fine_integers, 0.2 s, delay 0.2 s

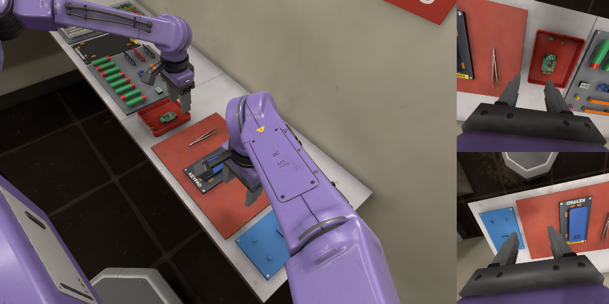R 454 -104 905, 0 0 -100, 9 100 0, 60. L 548 224 864, 0 0 -100, 9 100 0, 50. Base. Camera 215 -264 1406, 46 39 -80, 71 -70 6
45362,-10365,90456,-1464,-31343,-35,6018,54814,22432,86444,1401,31380,-10,5015,0,0,0

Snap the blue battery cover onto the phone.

done
